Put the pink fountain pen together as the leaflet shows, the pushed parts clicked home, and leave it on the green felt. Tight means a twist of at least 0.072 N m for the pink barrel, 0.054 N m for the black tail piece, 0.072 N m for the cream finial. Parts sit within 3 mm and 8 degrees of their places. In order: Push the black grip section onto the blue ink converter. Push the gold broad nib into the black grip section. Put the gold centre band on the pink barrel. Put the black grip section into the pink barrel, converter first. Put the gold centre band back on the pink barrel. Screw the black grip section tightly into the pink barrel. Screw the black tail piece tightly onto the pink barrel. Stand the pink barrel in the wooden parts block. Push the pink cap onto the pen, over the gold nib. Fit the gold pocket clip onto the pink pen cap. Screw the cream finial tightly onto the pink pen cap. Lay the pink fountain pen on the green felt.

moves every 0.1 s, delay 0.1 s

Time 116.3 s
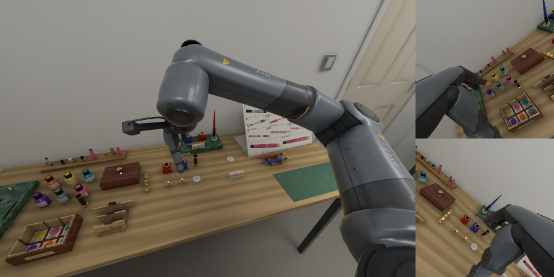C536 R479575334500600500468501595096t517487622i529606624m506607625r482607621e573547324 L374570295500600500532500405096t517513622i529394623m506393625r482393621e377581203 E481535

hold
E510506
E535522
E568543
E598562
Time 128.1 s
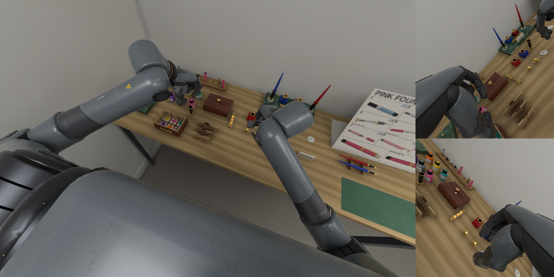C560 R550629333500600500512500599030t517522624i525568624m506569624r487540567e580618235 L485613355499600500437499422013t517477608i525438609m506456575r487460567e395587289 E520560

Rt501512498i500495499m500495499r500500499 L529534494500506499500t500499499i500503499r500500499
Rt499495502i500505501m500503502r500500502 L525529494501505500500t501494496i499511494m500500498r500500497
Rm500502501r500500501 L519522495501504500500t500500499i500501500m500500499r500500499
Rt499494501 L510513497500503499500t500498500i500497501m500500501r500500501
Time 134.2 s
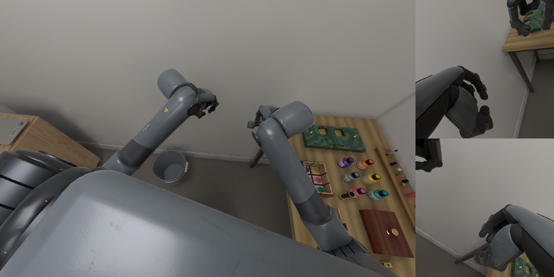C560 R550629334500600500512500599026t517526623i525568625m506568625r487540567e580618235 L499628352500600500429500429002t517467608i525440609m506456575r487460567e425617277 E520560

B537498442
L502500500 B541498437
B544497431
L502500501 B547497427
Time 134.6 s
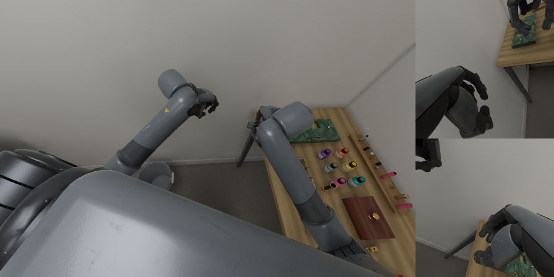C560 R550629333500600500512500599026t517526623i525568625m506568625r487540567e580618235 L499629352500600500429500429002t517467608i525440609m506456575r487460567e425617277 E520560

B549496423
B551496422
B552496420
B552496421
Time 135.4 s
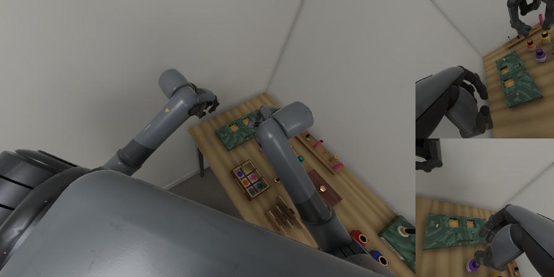C560 R550629333500600500512500599026t517526623i525568625m506568625r487540567e580618234 L499629352500600500429500429002t517467608i525440609m506456575r487460567e425617276 E520560

B542497437
B538497444
B534497451
B529498458
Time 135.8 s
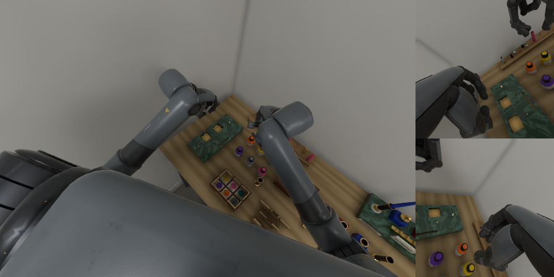C560 R550629333500600500512500599026t517526623i525568625m506568625r487540567e579618234 L499629352500600500429500429002t517467608i525440609m506456575r487460567e424617276 E520560

L499499499 B523498468
R499499499 L498499498 B517498475
B511499483
R497498498 L498499498 B506499492
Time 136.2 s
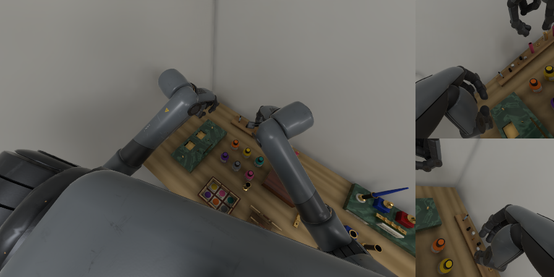C560 R550629333500600500512500599026t517526623i525568625m506568625r487540567e579618234 L499629352500600500429500429002t517467608i525440609m506456575r487460567e424616276 E520560

R498499499
hold
hold
L500500500
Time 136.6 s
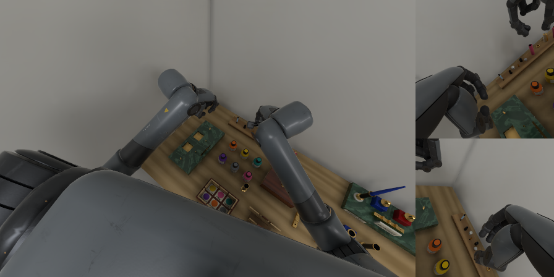C560 R550629333500600500512500599026t517526623i525568625m506568625r487540567e580618235 L499629352500600500429500429002t517467608i525440609m506456575r487460567e425617277 E520560

hold
hold
hold
hold
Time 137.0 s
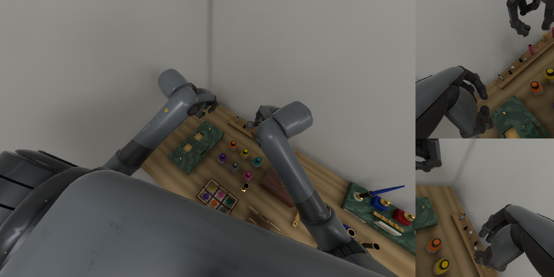C560 R550629333500600500512500599026t517526623i525568625m506568625r487540567e580618235 L498629352500600500429500429002t517467608i525440609m506456575r487460567e424617276 E520560

B500500500
hold
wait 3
R500501501t500501500i500499500m500499500 L500501502
R500510510 L502509511500503500500
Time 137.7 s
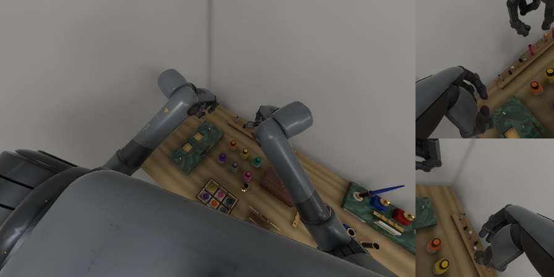C560 R550629333500600500512500599026t517526623i525568625m506568625r487540567e580618235 L499629352500600500429500429002t517467608i525440609m506456575r487460567e424617276 E520560

R499520520500499500500 L505519522500506500500
R499528528 L506527532500508500500
R499532533500499500500 L507531537500509500500
R498533534500498500500 L507532538500509500500
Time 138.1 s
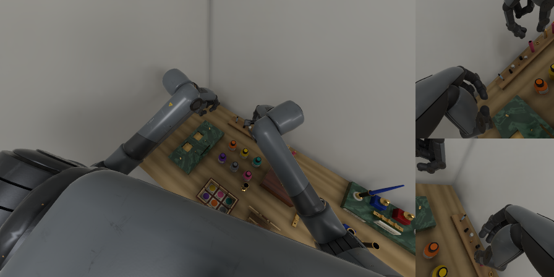C560 R549637341500600500511500599024t517526623i525567625m506567625r487540567e579617239 L500636361500600500424500435002t517467608i525440609m506456575r487460567e426615282 E520560

R499533533 L507530536501509500500
R499533533501499500500 L506525531501508499500
R499533533501498500500 L505520524501506499500
R497533533e497488527 L502511513501504500500
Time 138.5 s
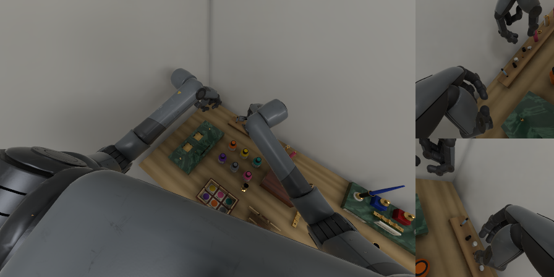C560 R549651356500600499509501600024t517526623i525567625m506567625r487540567e575615248 L503649376500600500416499446002t517467608i525440609m506456575r487460567e431612293 E520560

R498531530501499500500e500485528
R500523519501499500500e501489519 L500500500
R500515507e502494509
R501507501e504496503
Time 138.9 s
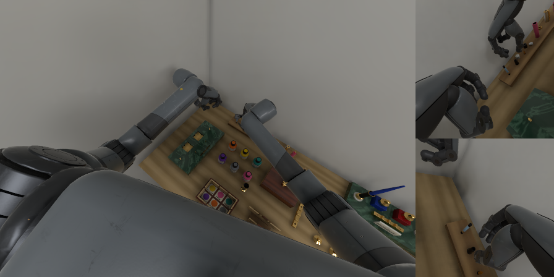C560 R548664368501600499507501600024t517526623i525567625m506567625r487540567e574609259 L504652379499600500414500449002t517467608i525440609m506456575r487460567e432611295 E520560

R501502500e505497502
Re504499501
hold
hold
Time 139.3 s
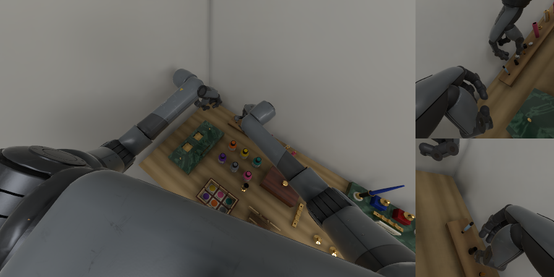C560 R548666368500600500507500600024t517526623i525567625m506567625r487540567e576608260 L504652379499600500414500449002t517467608i525440609m506456575r487460567e432611295 E520560

hold
R500507499
R500516499
R500522499
